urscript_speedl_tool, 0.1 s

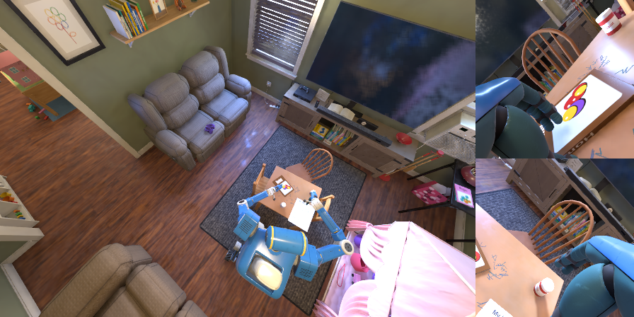R 705 1468 343, 0 100 0, 52 0 86, 96, tips 15 -12 123, 21 106 124, 4 106 125. L 509 1739 514, 31 93 21, -77 37 -52, 44, tips 15 -17 124, 21 -75 126, 4 -76 125. Base. Camera 2292, 2 89 46, 100 -3 0

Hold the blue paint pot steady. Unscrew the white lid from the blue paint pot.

speedl(in_tool([0.000, 0.000, 0.000, 0.00, 0.00, 0.00]), a=5) # right
rq_move(0) # right
set_thumb([0.000, 0.000, 0.000]) # right
set_index([0.000, 0.000, 0.000]) # right
set_middle([0.000, 0.000, 0.000]) # right
speedl(in_tool([0.000, 0.000, 0.000, 0.00, 0.00, 0.00]), a=5) # left
rq_move(137) # left
set_thumb([0.000, 0.000, 0.000]) # left
set_index([0.000, 0.000, 0.000]) # left
set_middle([0.000, 0.000, 0.000]) # left
set_base([0.000, 0.000, 0.00])
